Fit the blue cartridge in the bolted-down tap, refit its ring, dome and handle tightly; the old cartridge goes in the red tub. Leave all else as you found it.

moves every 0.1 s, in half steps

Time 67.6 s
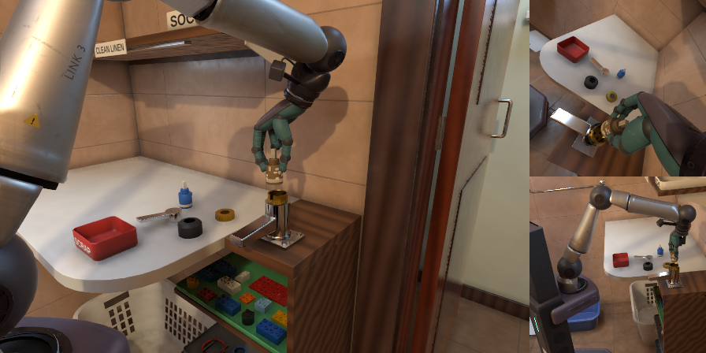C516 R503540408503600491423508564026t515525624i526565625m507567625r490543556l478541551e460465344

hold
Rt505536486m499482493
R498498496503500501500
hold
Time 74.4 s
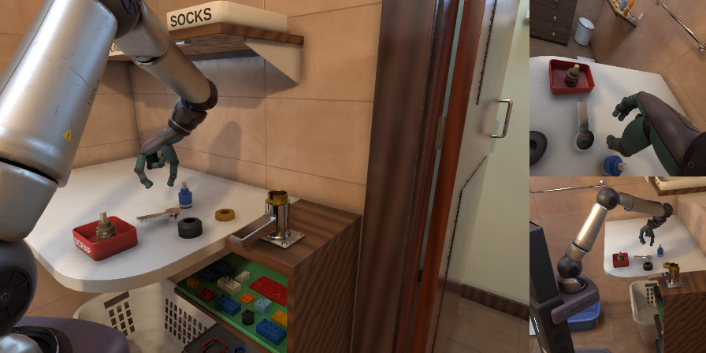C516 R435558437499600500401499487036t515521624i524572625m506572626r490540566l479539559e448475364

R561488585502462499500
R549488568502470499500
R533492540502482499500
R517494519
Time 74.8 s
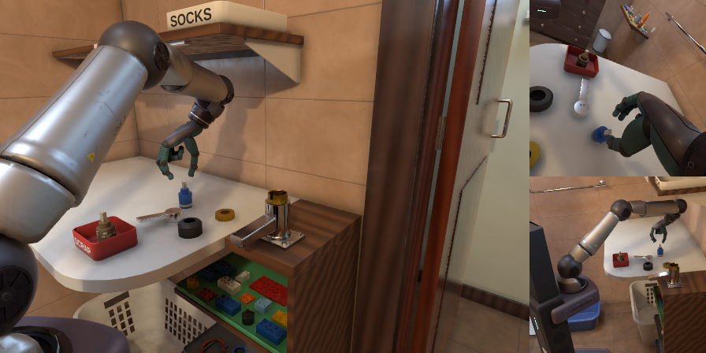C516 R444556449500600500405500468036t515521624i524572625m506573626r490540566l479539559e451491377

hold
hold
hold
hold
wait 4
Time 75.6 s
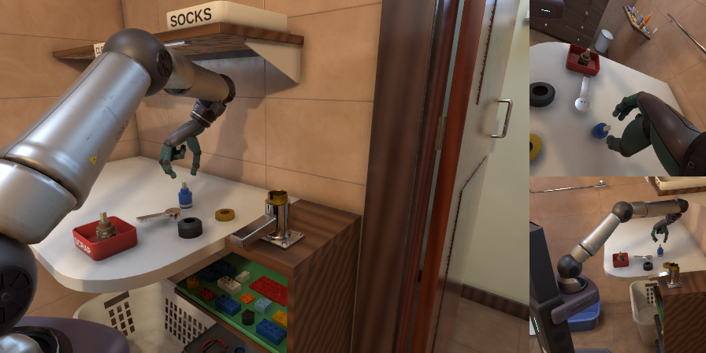C516 R444556450500600500406500467036t515521624i524572625m506573626r490540566l479539559e451492378

R500520496499494503500
R499542494497490503500
R501560493498488505500
R502560495498488505500e494532520
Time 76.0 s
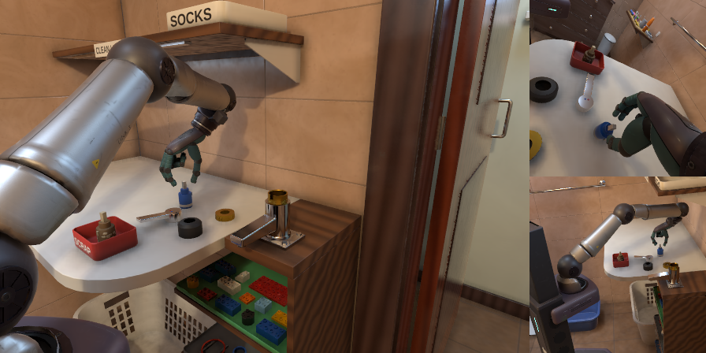C516 R444562450498600499407498463036t515521624i524572625m506573626r490540566l479539559e451495379

R502544495e492524517
hold
hold
Rt500504500i500496500m500494499
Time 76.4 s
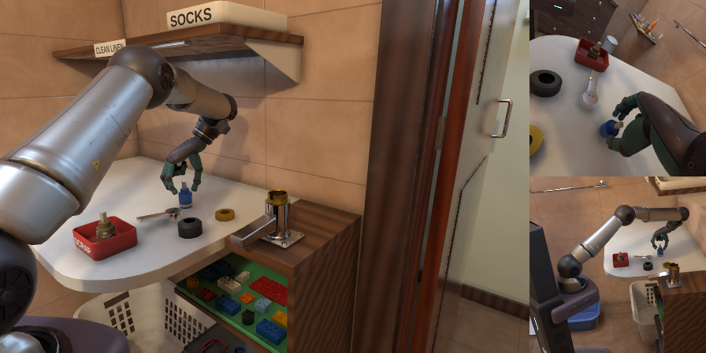C516 R444567449497600499408496460036t515521624i524572625m506573626r490540566l479539559e450497381

hold
Rm500494500
Rt500503500i500496500m500496500
Rt500503500i500496500m500496500
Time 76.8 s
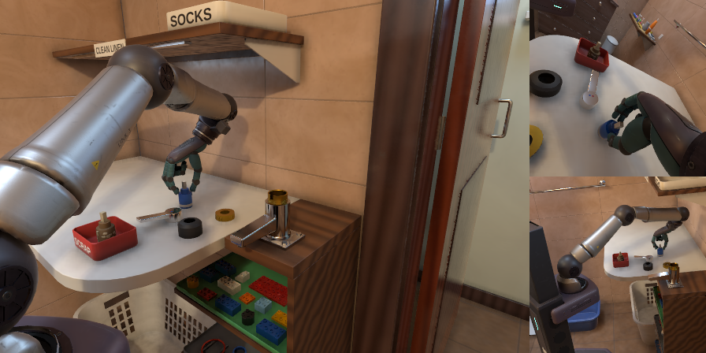C516 R444567449497600499408496460026t515525624i524567625m506566625r490540566l479539559e450497381

Rm500495500
Rt500503500i500496500m500495500
Rt500503500i500496500m500495500
Rt500503500i500496500m500495500
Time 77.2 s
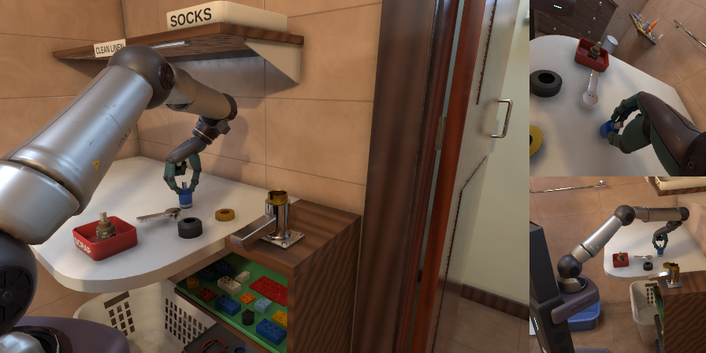C516 R444567449497600499408496460019t515528624i524562625m506561626r490540566l479539559e450497381

Rt500499500i500496500m500500499
Ri500496500m500501499
Ri500496500
Ri500495500
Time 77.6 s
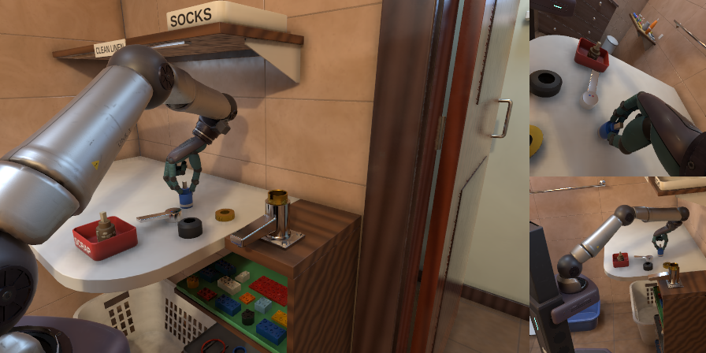C516 R444567449497600499408496460019t515526624i524558625m506561625r490540566l479539559e450497381

Rt500505500i500499500m500499500r500500499
Rt501511498i499498499m500496499r500500497l500501498
Rt501512498l501500497
Rt501510497i499496498m499496498r500500497
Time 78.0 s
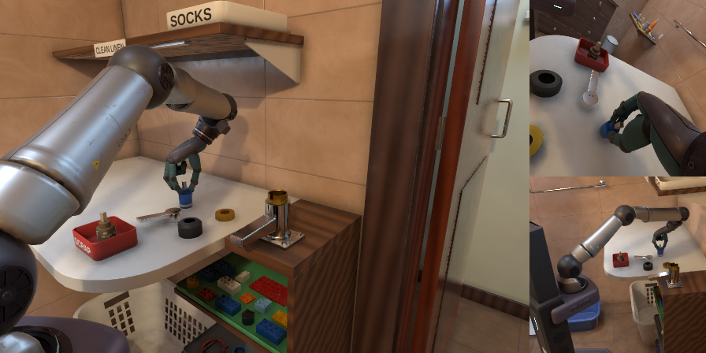C516 R444567449497600499408496460015t515529624i524559626m507561625r490540564l479539557e450497381

Rt501511497i499494498m499495498r500500497l501500498
Rt501513496i499493497m499493497r500500497l500500498
Rr500500497l500500498
Rt501514496i499492497r500500497l500500498
Rm500493498l500501498
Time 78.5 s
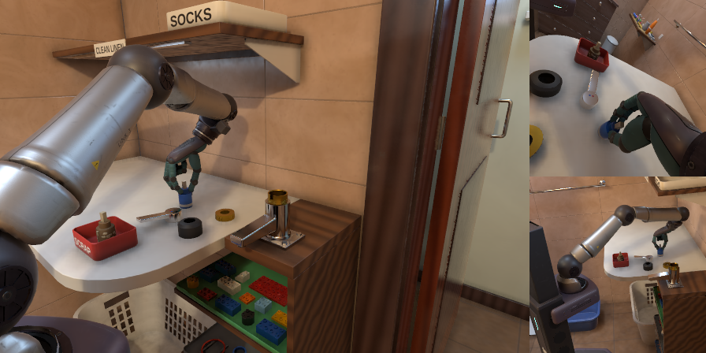C516 R444567449497600499408496460014t515530624i524558625m506560624r490540560l479539554e450497381

Rr500501497l500501498
R501490497500502500500
R504472494500508500500
R509464490500524500500m500493497r499501499l500501499
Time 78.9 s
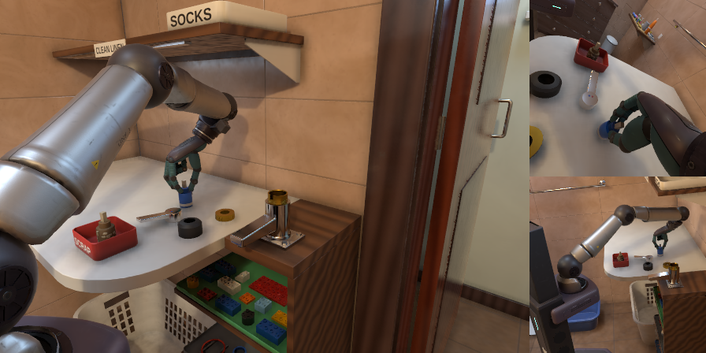C516 R445566449497600499408496461014t515530624i524558625m506560625r490541557l479540552e450496381

R514466483500544500500
R516476478500562500500
R519482474500572500500r500501499l500501499
R523486473500578500500
